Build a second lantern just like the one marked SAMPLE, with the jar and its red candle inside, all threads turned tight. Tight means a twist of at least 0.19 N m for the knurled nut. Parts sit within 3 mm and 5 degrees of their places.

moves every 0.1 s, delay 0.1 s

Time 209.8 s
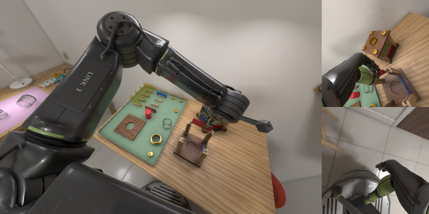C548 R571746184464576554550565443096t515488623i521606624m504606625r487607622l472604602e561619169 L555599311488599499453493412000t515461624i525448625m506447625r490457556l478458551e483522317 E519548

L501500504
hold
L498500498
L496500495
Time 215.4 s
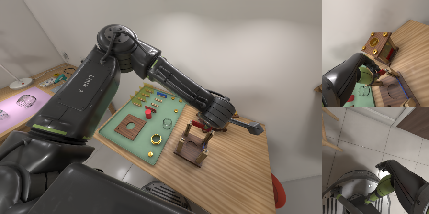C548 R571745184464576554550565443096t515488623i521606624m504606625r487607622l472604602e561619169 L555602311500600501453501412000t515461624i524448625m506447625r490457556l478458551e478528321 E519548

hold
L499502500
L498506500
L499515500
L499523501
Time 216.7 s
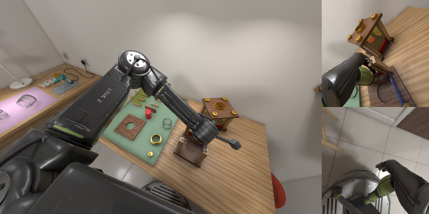C548 R571746184464576554550565443096t515488623i521606624m504606625r487607622l472604602e561619170 L555627311500600501453501412000t515461624i524448625m506447625r490457556l478458551e484544323 E519548

Le499507501
hold
hold
hold
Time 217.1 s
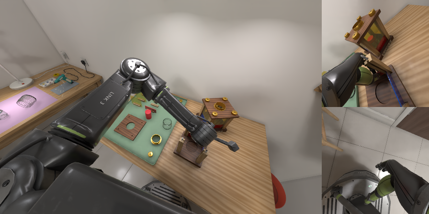C548 R571746184464576554550565443096t515488623i521606624m504606625r487607622l472604602e561619170 L555629311500600501453501412000t515461624i524448625m506447625r490457556l478458551e483548324 E519548

Lt501492497i498504498m500504498
Lt501500500i500501500m500501500
Lt500502500i500498500m500498500
Lt500504500i500496500m500496500
Lt500506499i500489500m500492499r500501502l500501501
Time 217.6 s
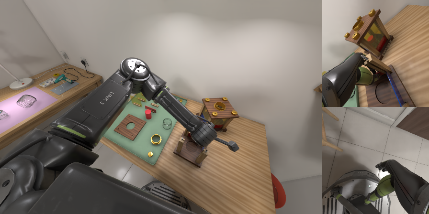C548 R571746184464576554550565443096t515488623i521606624m504606625r487607622l472604602e561619170 L555629311500600501453501412001t515463624i525447626m506446626r490457556l478458551e483548324 E519548

Lt500506500i500492500m500493500r501503503l501503503
Lt500503500r500502506l500501504
Lr500501504l500501503
Li499500500l501501506
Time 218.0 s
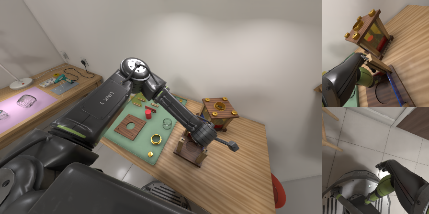C548 R571746184464576554550565443096t515488623i521606624m504606625r487607622l472604602e561619170 L555629311500600501453501412015t515468624i524438625m506439625r490460559l478460553e483548324 E519548

Lr500500502
Lr500500502
Lr500500502
Lr500500502
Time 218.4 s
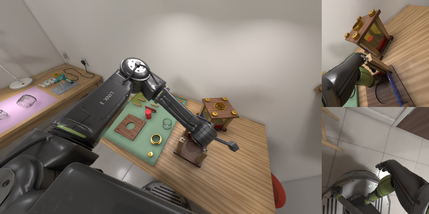C548 R571746184464576554550565443096t515488623i521606624m504606625r487607622l472604602e561619170 L555629311500600501453501412015t515468624i523438625m506438625r490459563l479461559e483548324 E519548

L499494501r500500502
L499484501r500500502
L499470500
L499458500e493472499
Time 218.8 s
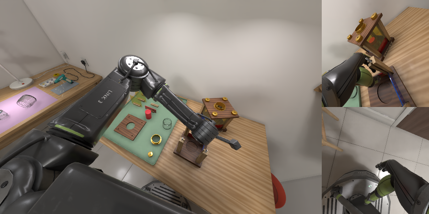C548 R571746184464576554550565443096t515488623i521606624m504606625r487607622l472604602e561619169 L555624311500600501453501412015t515468624i523438625m506438625r490460565l479461559e482546324 E519548

L499451501e492467497
L499448500
L497458510t500503500i500498500m501497500
L495475528
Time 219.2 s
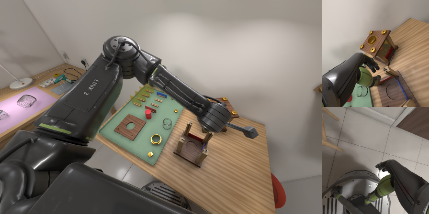C548 R571746184464576554550565443096t515488623i521606624m504606625r487607622l472604602e561619170 L555603311500600501453501412015t515468624i523438625m506438625r490460566l479461559e478534323 E519548

L493491544t500502500i500498500m500498500
L491502551e477504506
L488507553
L486508553
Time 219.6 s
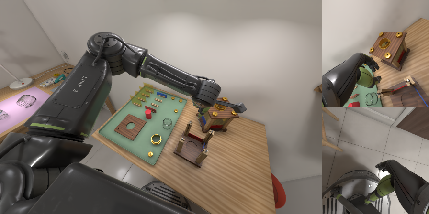C548 R571745184464576554550565443096t515488623i521606624m504606625r487607622l472604602e561619169 L552600330500600501453500412020t515471624i523436625m506436625r490460566l479461559e469532325 E519548

L483509552
L481510550e479510504
L478512549e480509503
L477513548e482512503
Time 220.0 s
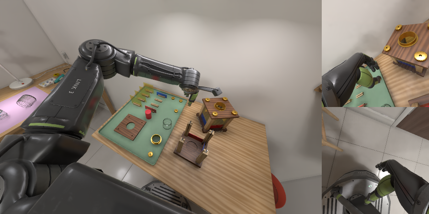C548 R571745184464576554550565443096t515488623i521606624m504606625r487607622l472604602e562619169 L545605353500600500453500412020t515471624i523436625m506436625r490460566l479461559e459537328 E519548

L474514548e484514503
L472515546e484513502
L471515543
L470516541
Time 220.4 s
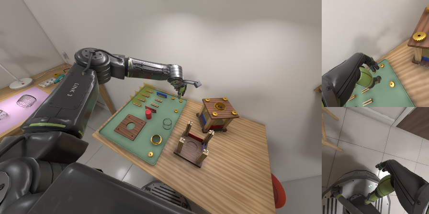C548 R571746184464576554550565443096t515488623i521606624m504606625r487607622l472604602e561619170 L534612373500600500453500412020t515471624i523436625m506436625r490460566l479461559e452543329 E519548

L469516539
L471515535
L471514532500499500500
L471514530e496511500
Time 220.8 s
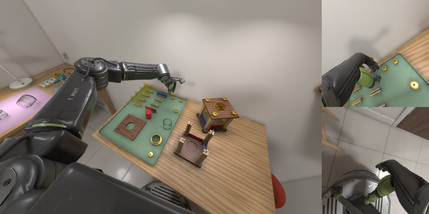C548 R571746184464576554550565443096t515488623i521606624m504606625r487607622l472604602e561619170 L521619390500600500453500412020t515471624i523436625m506436625r490460566l479461559e447550329 E519548

L473512527
L480509521500500499500
L488505513
L495502504
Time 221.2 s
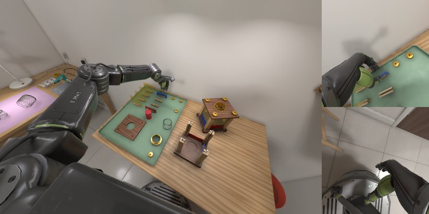C548 R571746184464576554550565443096t515488623i521606624m504606625r487607622l472604602e561619170 L511624401500600499453500412020t515471624i523436625m506436625r490460566l479461559e446555329 E519548

L499499500
hold
hold
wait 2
L501499499
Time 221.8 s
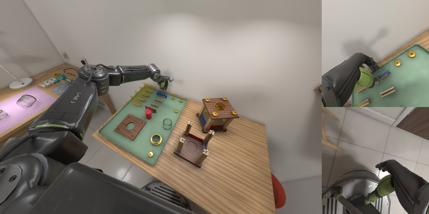C548 R571746184464576554550565443096t515488623i521606624m504606625r487607622l472604602e561619170 L510625401500600500453500412020t515471624i523436625m506436625r490460566l479461559e446556329 E519548

hold
hold
L500498499
hold
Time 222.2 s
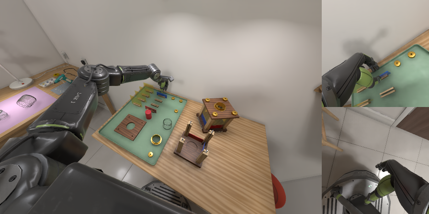C548 R571746184464576554550565443096t515488623i521606624m504606625r487607622l472604602e561619170 L510625401500600500453500412020t515471624i523436625m506436625r490460566l479461559e446556329 E519548

L500500499
L500507499500501500500
L501513500
L501514500
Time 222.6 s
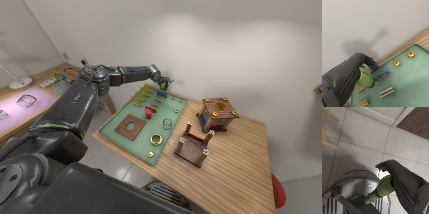C548 R571746184464576554550565443096t515488623i521606624m504606625r487607622l472604602e561619170 L511627401500600500452500412020t515471624i523436625m506436625r490460566l479461559e446557329 E519548

L500513500
L499513499
L500512499
L500507499
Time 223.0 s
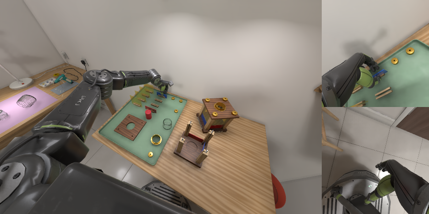C548 R571746184464576554550565443096t515488623i521606624m504606625r487607622l472604602e561619170 L511633401500600500452500412020t515471624i523436625m506436625r490460566l479461559e448560329 E519548

hold
hold
Lt500495500i500505500m500505500
hold
Li500506500m500505500
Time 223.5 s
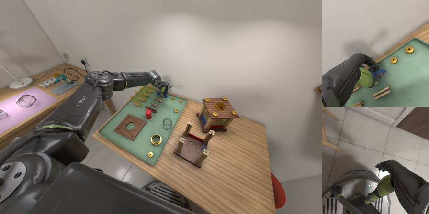C548 R571746184464576554550565443096t515488623i521606624m504606625r487607622l472604602e561619170 L511634401500600500452500412018t515470624i523437626m506437625r490460566l479461559e448562329 E519548

Lt500496500i500506500m500505500
Li500506500m500505500
Lt500496500i500506500m500505500
Lt500496500i500505500m500505500
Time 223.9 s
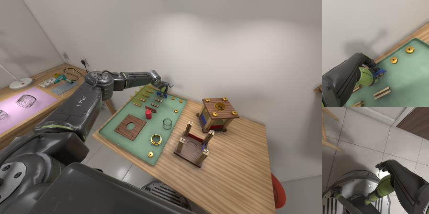C548 R571746184464576554550565443096t515488623i521606624m504606625r487607622l472604602e561619170 L511634401500600500452500412005t515464624i524444626m506444626r490460566l479461559e448562329 E519548

Lt500496500m500505499
Lt500498499i499503499m500501499
Lt501492496i498506497m500503497r500500498l500499499
Lt501486494i498508496m500506496r500500497l500500497
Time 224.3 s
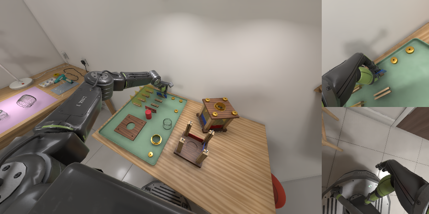C548 R571746184464576554550565443096t515488623i521606624m504606625r487607622l472604602e561619170 L511634401500600500452500412000t515463625i524447626m506447626r490460566l479461559e448562329 E519548

Lt501485495l501500497
Lr500500497l501500497
Li498508497r500500497l501499497
hold
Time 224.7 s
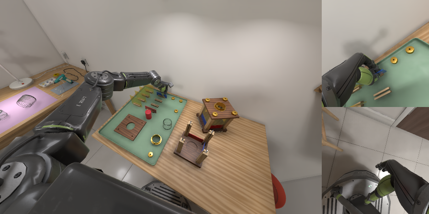C548 R571746184464576554550565443096t515488623i521606624m504606625r487607622l472604602e561619169 L511634401500600500452500412000t515461624i524448626m507447624r490460562l479461556e448562328 E519548

Lm499506497r500500497l500500498
Li498509496l500500498
L500498500
L500493500r500499498l500499498
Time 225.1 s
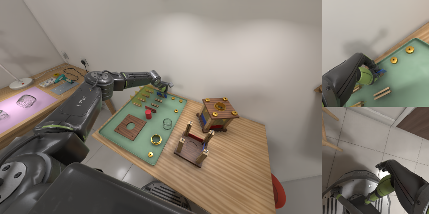C548 R571746184464576554550565443096t515488623i521606624m504606625r487607622l472604602e561619170 L511634401500600500452500412000t515461624i524448626m507447625r490460559l479460553e448562328 E519548

L500486498500501500500
L502477492500505501500e492484501
L506472485500510501500t502487495r499499499l500499499e489481500
L510472479499514500500
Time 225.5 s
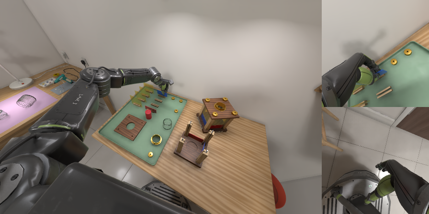C548 R571746184464576554550565443096t515488623i521606624m504606625r487607622l472604602e561619169 L512627399500600500448500415000t515461624i525448625m507447625r490459557l479459552e446558329 E519548

L512478474499517500500
L513480472499519501500i497508497r500498499
L513481472499519501500
L512481471499519501500
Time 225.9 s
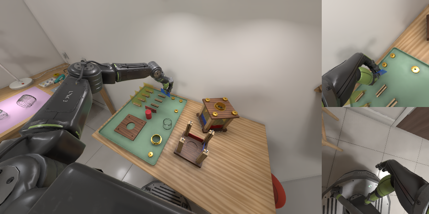C548 R571746184464576554550565443096t515488623i521606624m504606625r487607622l472604602e562619169 L517618388498600499428498431000t516461624i524448625m507447625r490457556l478459551e441553328 E519548

L511482472499519500500
L509483472498519500500
L509483471498519501500e497493499
L509483471499519501500
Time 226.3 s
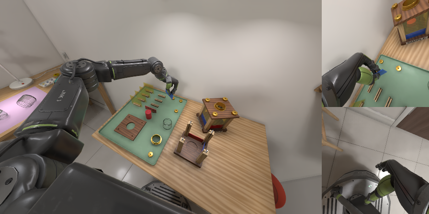C548 R571746184464576554550565443096t515488623i521606624m504606625r487607622l472604602e561619169 L522610375497600499411497455000t516461624i524448625m507447625r490457556l478459551e438551328 E519548

L508484472499519501500
L507485472499519501500
L506485472499519501500
L505486472500519501500
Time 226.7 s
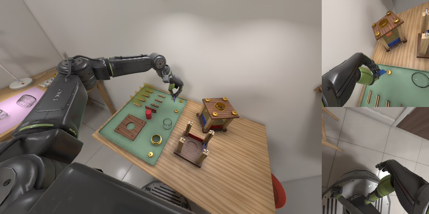C548 R571746184464576554550565443096t515488623i521606624m504606625r487607622l472604602e561619170 L525603363495600499402495482000t516461624i524448625m507447625r490457556l478459551e437549327 E519548

L505487472500518501500
L504487472499518501500
L504487472499519501500e503495500
L503488472500519501500e504494500
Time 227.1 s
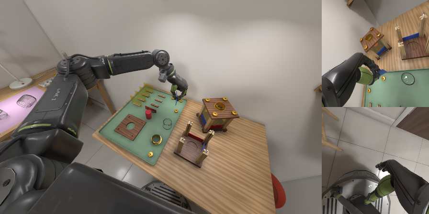C548 R571746184464576554550565443096t515488623i521606624m504606625r487607622l472604602e561619170 L527598351494600501401494510000t516461624i524448625m507447625r490457556l478459551e437548327 E519548

L502488472500519501500e504496501
L501488472500519501500e505497501
L501489474499518501500e506497501
L501492479499515501500
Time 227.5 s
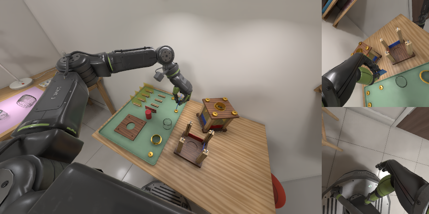C548 R571746184464576554550565443096t515488623i521606624m504606625r487607622l472604602e561619170 L527593339493600504408492538000t516461624i524448625m507447625r490457556l478459551e439546328 E519548

L500494484500511501500
L500496492
hold
L500499500499500500500
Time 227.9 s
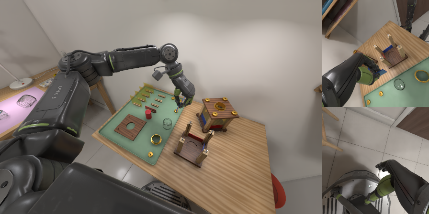C548 R571746184464576554550565443096t515488623i521606624m504606625r487607622l472604602e561619170 L528591333492600505414491550000t516461624i524448625m507447625r490457556l478459551e440545328 E519548

hold
hold
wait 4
L499500501
hold
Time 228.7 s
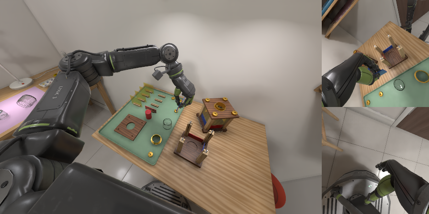C548 R571746184464576554550565443096t515488623i521606624m504606625r487607622l472604602e561619170 L528591333492600504414491550000t516461624i524448625m507447625r490457556l478459551e441545328 E519548

hold
hold
L501499490501500499500
L502499479502500499500
L504499467503500498500
